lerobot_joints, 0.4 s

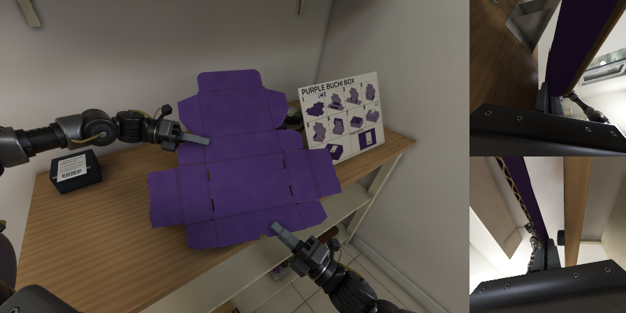R joints 56 28 -109 107 39 4 -47, 464 62 29, 33 92 20, 20 14 -97, 3. L joints 88 74 -95 102 -12 40 -52, 559 311 172, 35 -91 -22, -52 -38 77, 2. Torso joints 654. Base. Head 23 37. Camera 130 35 504, 73 31 -61, 39 -92 0
{"right_j1.pos": 56.1, "right_j2.pos": 28.0, "right_j3.pos": -109.5, "right_j4.pos": 107.2, "right_j5.pos": 39.0, "right_j6.pos": 3.8, "right_j7.pos": -46.9, "right_grip.pos": 2, "left_j1.pos": 87.7, "left_j2.pos": 74.0, "left_j3.pos": -94.7, "left_j4.pos": 101.7, "left_j5.pos": -11.7, "left_j6.pos": 39.8, "left_j7.pos": -51.7, "left_grip.pos": 2, "t1.pos": 654.2, "forward.pos": 0.0, "left.pos": 0.0, "turn_left.pos": 0.0, "pan.pos": 23.1, "tilt.pos": 37.3}

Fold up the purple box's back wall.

{"right_j1.pos": 65.3, "right_j2.pos": 30.8, "right_j3.pos": -109.4, "right_j4.pos": 117.8, "right_j5.pos": 25.3, "right_j6.pos": -14.6, "right_j7.pos": -32.1, "right_grip.pos": 0, "left_j1.pos": 91.8, "left_j2.pos": 75.7, "left_j3.pos": -94.1, "left_j4.pos": 108.1, "left_j5.pos": -16.1, "left_j6.pos": 33.9, "left_j7.pos": -60.1, "left_grip.pos": 0, "t1.pos": 654.2, "forward.pos": 0.0, "left.pos": 0.0, "turn_left.pos": 0.0, "pan.pos": 23.1, "tilt.pos": 37.3}
